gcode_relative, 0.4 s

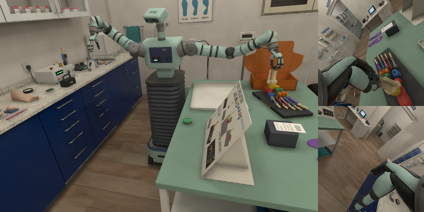R 392 -402 396, 0 0 -100, 100 0 0, 81, tips 13 -10 103, 18 89 104, 3 90 105. L 253 805 221, 0 1 -100, -85 -53 0, 22, tips 16 -21 104, 18 -54 104, 3 -57 105. Base. Camera 1639 436 600, -86 -27 -44, -27 96 -8

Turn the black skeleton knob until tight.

T1 G91 G1 X0.2 Y-0.5 Z-0.2
T2 G91 G1 X-0.7 Y0.1 Z1.0 A0.3 B0.1 C-21.2 S7.2
T2 M100 (thumb) -3.1 -0.4 0.1
M100 (base) -0.1 -0.1 0.0
